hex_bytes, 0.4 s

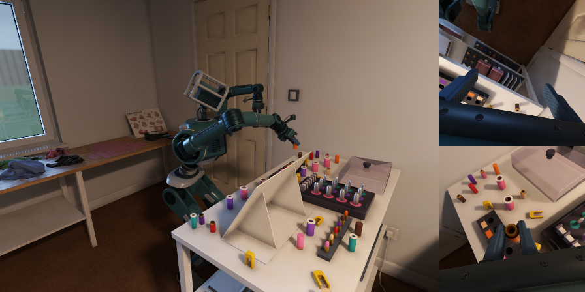R 407 388 1269, 67 68 30, 42 -2 -91, 23. L 250 325 1623, 0 100 0, 39 0 92, 110. Base. Camera 603, -1 30 96, 100 3 0

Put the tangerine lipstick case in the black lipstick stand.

75652BBDB97B8146D6E0C800800800800800800000800800800
